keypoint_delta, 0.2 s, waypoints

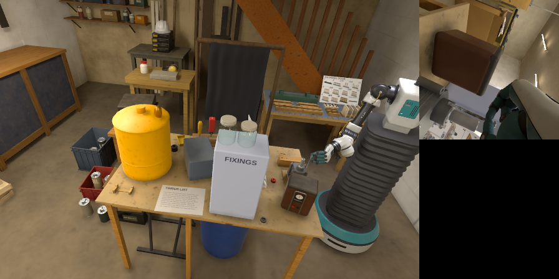R 619 824 1025, -93 32 16, -17 0 -99, 0, tips 18 37 106, 19 51 108, 7 45 63, -10 43 56, -22 42 51. Base. Camera 1038, 3 57 82, 100 -5 0

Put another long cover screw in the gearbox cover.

R500510488498499496499498496t500506497i501495496m500500500r500500500l501500500 B500500500
